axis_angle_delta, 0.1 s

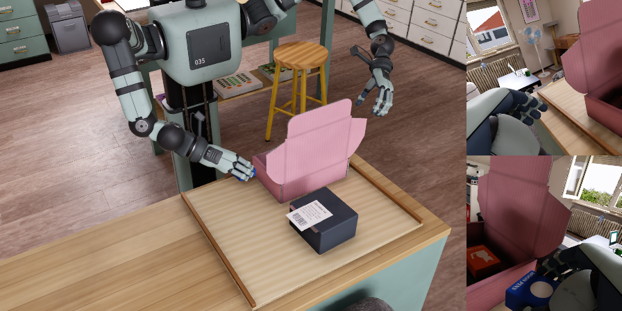R 526 -111 987, -6 63 -78, 93 33 19, 44, tips 13 10 105, 18 65 106, 3 67 106, -11 64 102. L 510 314 1021, 6 -60 -80, -97 15 -18, 72, tips 12 3 105, 18 -81 105, 3 -82 106, -11 -82 102. Base. Camera 1296 -502 1683, -72 34 -60, 47 88 -5

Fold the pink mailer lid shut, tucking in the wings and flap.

right position: 0.0 4.5 0.1; rotation: 0.00 0.01 -1.00 3.0; gripper: 2.9; thumb: 0.0 1.6 -0.2; index: -0.1 -0.5 0.0; middle: 0.1 -0.7 -0.1; ring: 0.1 -0.4 -0.1
left position: 3.7 -1.5 0.3; rotation: -0.70 0.47 0.54 5.5; gripper: 6.3; thumb: 0.0 -0.5 0.0; index: 0.0 0.7 0.0; middle: 0.0 0.6 0.0; ring: 0.0 0.6 0.0
base: 0.0 0.0 0.0
